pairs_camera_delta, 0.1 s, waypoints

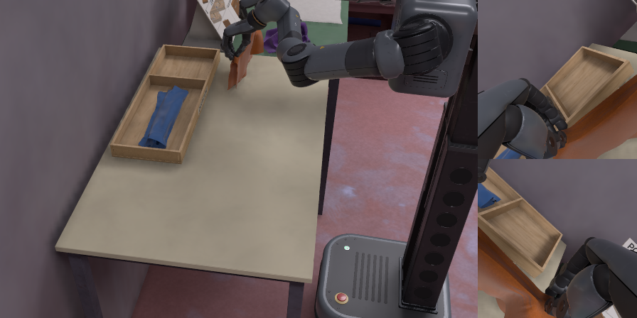R 36 -463 2045, -7 72 70, -99 -14 5, 0, tips 16 32 123, 23 46 123, 6 47 124, -13 48 121. L -9 -340 1899, -8 78 61, 95 25 -19, 0, tips 17 -43 121, 24 -57 124, 6 -56 123, -13 -53 121. Base. Camera 1120, 0 -76 -65

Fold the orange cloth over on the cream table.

R: position x=+1 y=-1 z=+0 thumb thumb_x=+2 thumb_y=+16 thumb_z=-5 index index_x=-1 index_y=-8 index_z=-4 middle middle_x=+0 middle_y=-4 middle_z=-2 ring ring_x=-1 ring_y=+1 ring_z=+0 | L: position x=+0 y=+0 z=+0 grip=+1 thumb thumb_x=+1 thumb_y=-8 thumb_z=-3 index index_x=+0 index_y=+6 index_z=-2 middle middle_x=+0 middle_y=+1 middle_z=+0 ring ring_x=+0 ring_y=+0 ring_z=+0 | base forward=+0 left=+0 turn_left=+0.0
